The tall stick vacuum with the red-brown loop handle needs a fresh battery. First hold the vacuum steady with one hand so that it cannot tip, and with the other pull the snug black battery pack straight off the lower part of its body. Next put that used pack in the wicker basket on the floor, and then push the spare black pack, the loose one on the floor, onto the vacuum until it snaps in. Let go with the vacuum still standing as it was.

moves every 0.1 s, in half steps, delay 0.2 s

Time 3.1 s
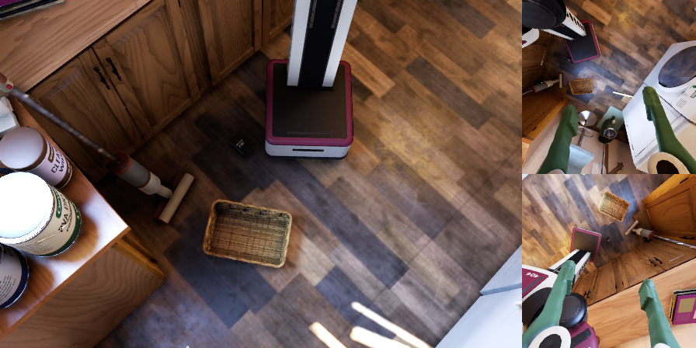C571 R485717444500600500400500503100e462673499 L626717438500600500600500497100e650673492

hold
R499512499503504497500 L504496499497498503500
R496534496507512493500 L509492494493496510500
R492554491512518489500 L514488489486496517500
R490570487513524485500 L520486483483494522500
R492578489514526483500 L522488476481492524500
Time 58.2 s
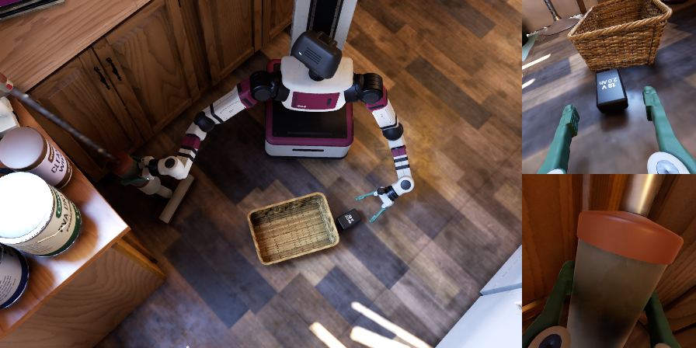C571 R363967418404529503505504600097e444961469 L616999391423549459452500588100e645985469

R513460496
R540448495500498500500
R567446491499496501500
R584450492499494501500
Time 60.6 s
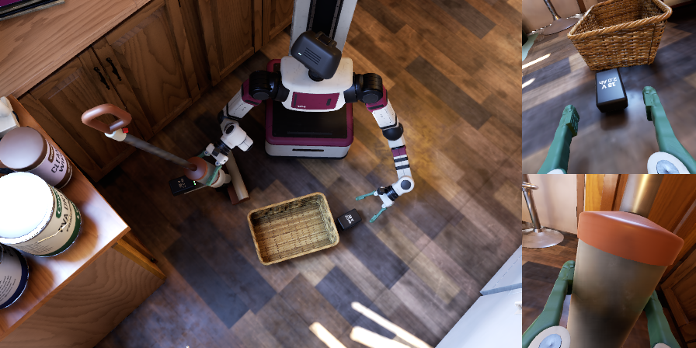C571 R441958407437529428426503567097e467987485 L616999391423549459452500588100e645985469

R546490464499468499500
R546490467499468499500
R547488471500468500500
R549484473499468501500
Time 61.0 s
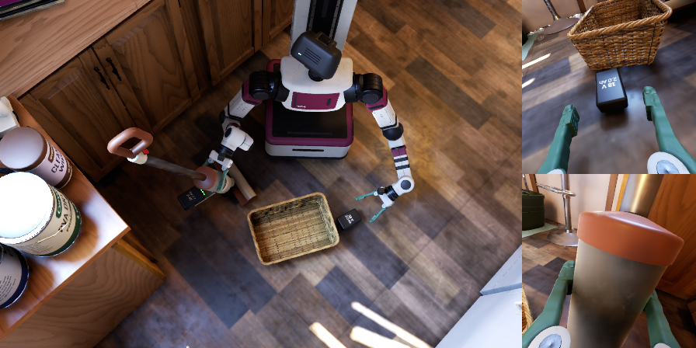C571 R451960398456529415412504547097e467988486 L616999391423549459452500588100e645985469

R550484474499468501500
R550482477497468500500
R551482481499468499500
R551484484499468499500
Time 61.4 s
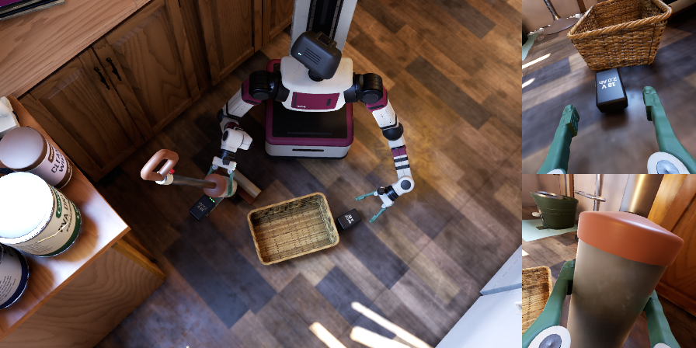C571 R460961392477529407403504525097e464986487 L616999391423549459452500588100e645985469

R553484485500468500500
R554482490499468501500
R554480492497468500500
R557480495497468500500
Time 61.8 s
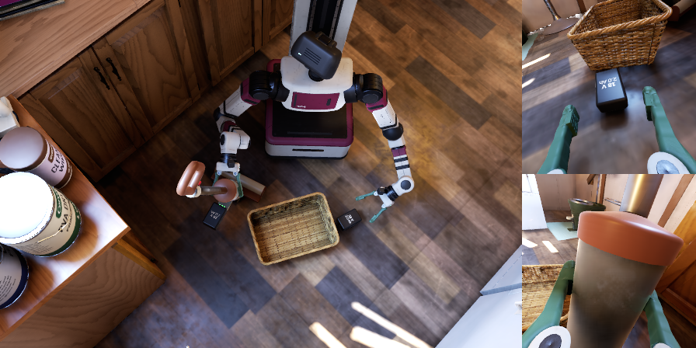C571 R471961388501530405400504501097e460983487 L616999391423549459452500588100e645985469

R557480498497468500500
R555480502499468499500
R554480504499468499500
R554482504500468500500
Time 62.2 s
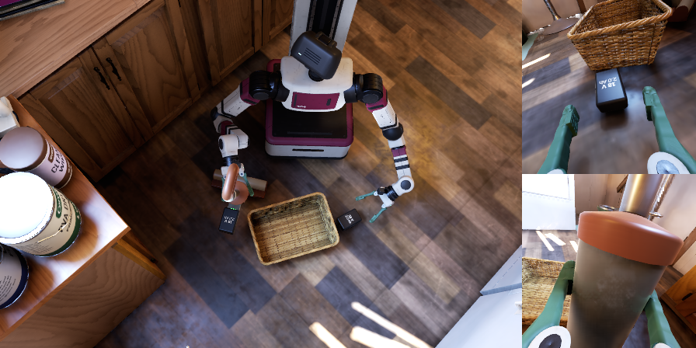C571 R482961386524529407403504476097e457980486 L616999391423549459452500588100e645985469

R554482507500468500500 L500494500
R554482509499470501500 L499474499500502500500
R551480512497470500500 L496452496499506499500
R549482514499468499500 L469448488497518497500
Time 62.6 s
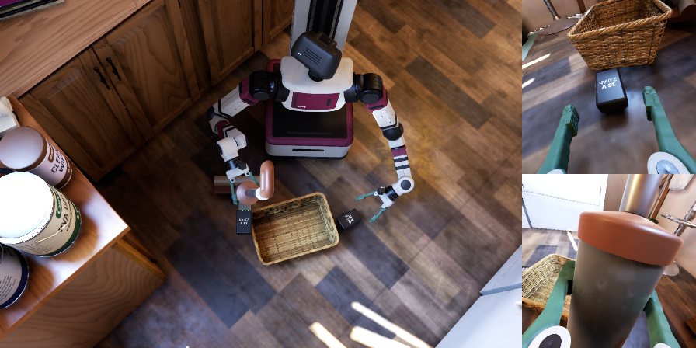C571 R494961387546530416412505454097e454977483 L616999391423549459453499588100e646984470

R546484514500468500500 L440454481497530497500
R545486518501470501500 L427458479499534496500
R542484521501470501500 L425460480499534496500
R541484522500468500500 L425458480497534494500
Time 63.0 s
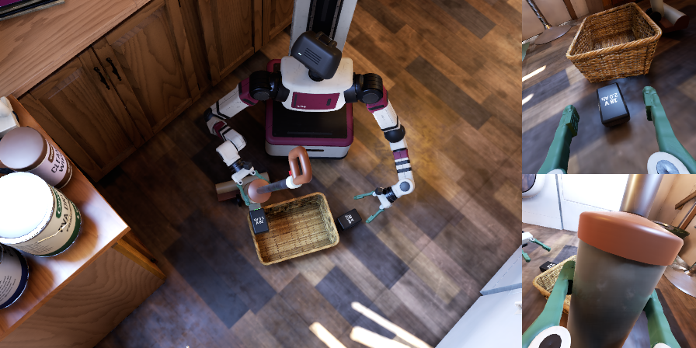C571 R504961389565529429425504434097e451974480 L607999388419551471467502595100e644982461

R539484523500468500500 L425456483499534493500
R533486526499470501500 L424454485499534493500
R531488529501470501500 L422452486497534491500
R528490532501470501500 L421450487496534490500
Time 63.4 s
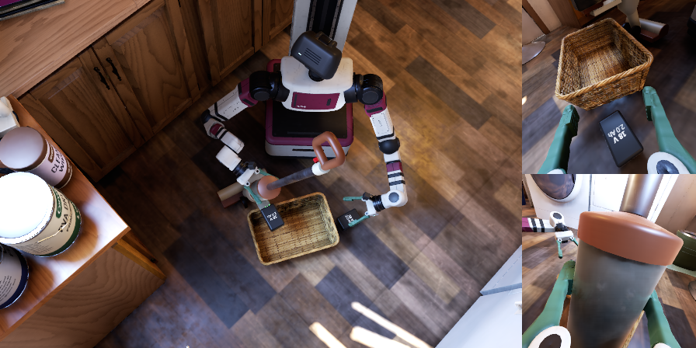C571 R513961394580529447444505417097e449971476 L590999384417555492493504600100e635978445

R525492534501470501500 L421448490497534489500
R521496539499470501500 L419448494497532489500
R518500538499472501500 L418448496497532489500
R512506533500476503500 L417448500496532487500
